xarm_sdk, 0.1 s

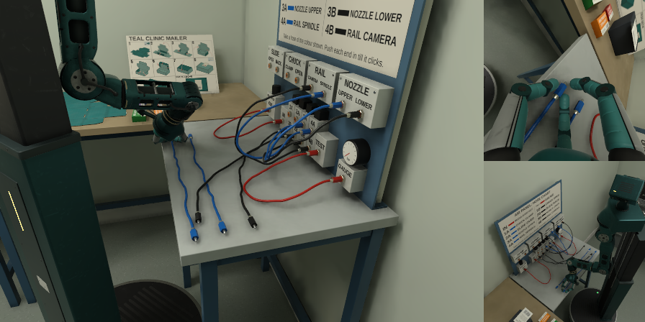R 325 68 21, 52 56 -64, 85 -36 38, 23, tips 0 -20 152, 17 10 152, -17 10 152. Base. Camera -360 -697 444, 73 50 -46, 57 -82 2
arm.set_servo_cartesian([325.4, 67.6, 21.2, 149.4, -41.7, 88.6])
arm.set_gripper_position(130)
arm.move_thumb(0.0, -19.7, 152.2)
arm.move_index(17.0, 9.8, 152.3)
arm.move_middle(-17.0, 9.8, 152.3)
base.move(0.0, 0.0, 0.0)

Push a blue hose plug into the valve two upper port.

arm.set_servo_cartesian([324.4, 67.6, 18.2, 149.4, -41.6, 88.5])
arm.set_gripper_position(86)
arm.move_thumb(0.0, -15.7, 152.2)
arm.move_index(13.0, 7.8, 152.3)
arm.move_middle(-13.0, 7.8, 152.3)
